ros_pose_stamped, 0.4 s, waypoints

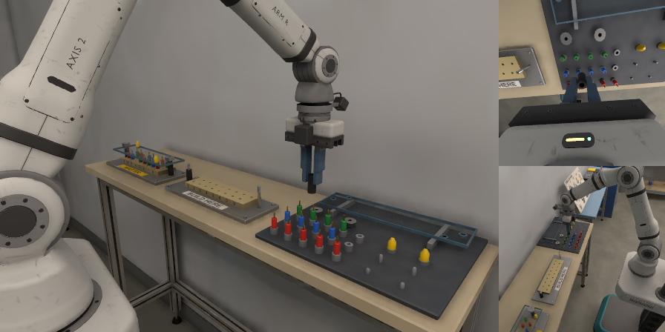R 570 -40 135, 0 -1 -100, 15 -99 1, 17. Base. Camera 48 -515 373, 58 76 -29, 80 -61 -1
pose: {position: {x: 0.5702, y: -0.0401, z: 0.1345}, orientation: {x: 0.997, y: 0.074, z: 0.001, w: 0.004}}
gripper: {position: 0.0169}
base: {forward: 0.0000, left: 0.0000, turn_left: 0.000}

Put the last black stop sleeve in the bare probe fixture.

pose: {position: {x: 0.5562, y: 0.1135, z: 0.1270}, orientation: {x: 0.997, y: 0.073, z: 0.003, w: 0.000}}
gripper: {position: 0.0000}
base: {forward: 0.0001, left: 0.0000, turn_left: 0.000}
